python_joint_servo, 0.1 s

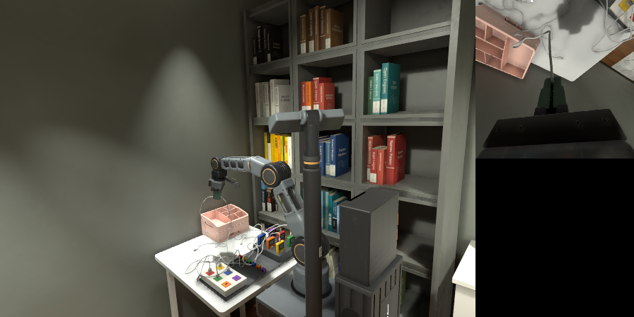R joints -4 22 71 0 73 144, 594 35 322, 24 2 -97, -62 77 -14, 3. Torso joints 400. Base. Camera -495 832 762, 74 -65 -18, -67 -74 -6
arm.servo_j([-0.065, 0.392, 1.242, 0.002, 1.269, 2.512])
arm.gripper.move(0.003)
torso.move(0.400)
base.move(0.000, 0.000, 0.000)

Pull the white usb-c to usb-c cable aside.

arm.servo_j([-0.086, 0.360, 1.162, 0.001, 1.284, 2.515])
arm.gripper.move(0.000)
